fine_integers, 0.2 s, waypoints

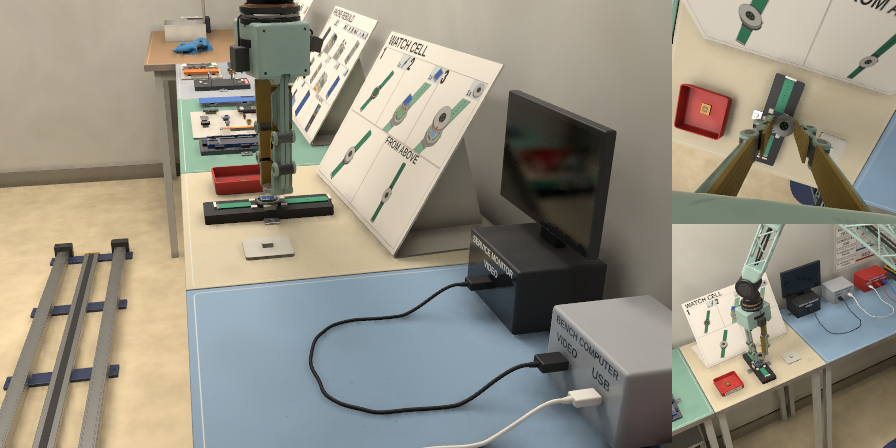R 552 529 71, 0 -1 -100, 22 -98 1, 42. Base. Camera 419 -565 414, 19 91 -36, 98 -21 0
55184,52871,7113,31147,3452,-8,4228,0,0,0

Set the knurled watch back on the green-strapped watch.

54028,54503,5613,30297,8303,-55,3669,-1,-2,0
